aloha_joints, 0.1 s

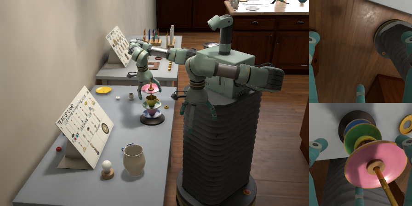R joints 103 60 -89 125 -116 131 4, 338 -294 955, -22 -6 -97, -94 -25 23, 128, tips 0 -69 148, 66 33 147, -65 34 147. L joints 121 42 -102 89 -110 124 -86, 504 258 1071, 0 0 -100, 0 -100 0, 142, tips 0 82 147, 71 -41 147, -71 -41 147. Torso joints 279. Base. Camera 1274 984 1704, -54 -70 -47, -78 62 -3
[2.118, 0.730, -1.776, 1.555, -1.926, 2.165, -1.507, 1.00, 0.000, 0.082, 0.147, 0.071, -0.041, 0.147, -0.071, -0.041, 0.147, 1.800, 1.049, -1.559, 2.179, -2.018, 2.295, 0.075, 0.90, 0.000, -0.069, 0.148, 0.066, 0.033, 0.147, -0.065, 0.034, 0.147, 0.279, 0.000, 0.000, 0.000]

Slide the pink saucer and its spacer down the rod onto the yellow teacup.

[2.119, 0.731, -1.776, 1.558, -1.925, 2.166, -1.506, 1.00, 0.000, 0.082, 0.147, 0.071, -0.041, 0.147, -0.071, -0.041, 0.147, 1.706, 1.059, -1.569, 2.205, -2.053, 2.213, 0.125, 0.80, 0.000, -0.069, 0.148, 0.055, 0.032, 0.149, -0.055, 0.032, 0.148, 0.279, 0.000, 0.000, 0.000]
